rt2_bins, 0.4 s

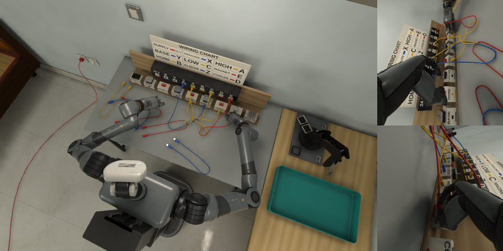R 682 -244 835, 67 5 -74, 10 98 16, 3, tips 17 32 108, 25 58 109, 6 45 64, -14 43 57. L 509 210 979, 49 20 -85, -58 80 -15, 17, tips 17 -23 108, 26 -69 109, 6 -43 74, -13 -40 66. Base. Camera 94 -193 2108, 31 14 -94, 40 -91 0

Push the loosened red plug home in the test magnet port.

0 87 111 133 128 128 128 212 128 121 128 129 137 128 128 127 133 128 127 132 96 142 98 129 127 251 211 128 128 128 128 128 128 128 128 128 128 128 128 128 128 128
